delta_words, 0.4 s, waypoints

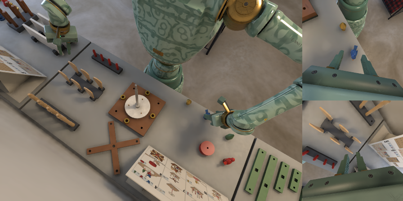R -360 603 494, -26 96 -11, -90 -28 -33, 22. L 331 739 251, -12 89 43, 96 0 27, 54. Base. Camera 832, 4 92 40, 100 -5 0

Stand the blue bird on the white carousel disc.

R right 0 L right 13 down 18 near 13 tipaway 0 B500500500
